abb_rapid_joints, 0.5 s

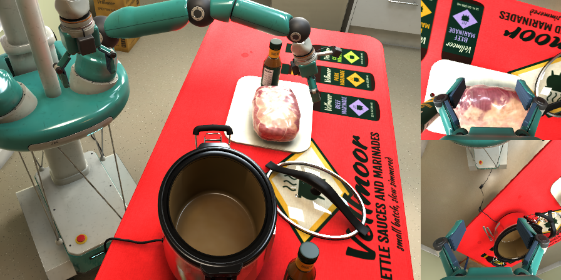R joints -42 35 62 -15 97 42, 437 33 392, 0 0 -100, 0 100 0, 96. L joints 43 50 36 -21 58 17, 525 712 149, 22 32 -92, 83 -55 0, 94. Torso joints 489. Camera 1233 -159 970, -59 40 -70, 53 85 3
T_ROB_R: MoveAbsJ [-42.0,34.7,62.1,-14.8,96.7,42.0], vmax, fine, tool0;
T_ROB_R: g_MoveTo 96.0;
T_ROB_L: MoveAbsJ [42.5,50.1,36.5,-21.4,57.7,17.1], vmax, fine, tool0;
T_ROB_L: g_MoveTo 94.3;
Set_torso [489.0];

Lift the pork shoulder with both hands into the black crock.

T_ROB_R: MoveAbsJ [-42.0,34.7,61.8,-14.8,97.0,42.0], vmax, fine, tool0;
T_ROB_L: MoveAbsJ [42.5,50.1,36.0,-21.4,58.1,17.0], vmax, fine, tool0;
Set_torso [437.5];
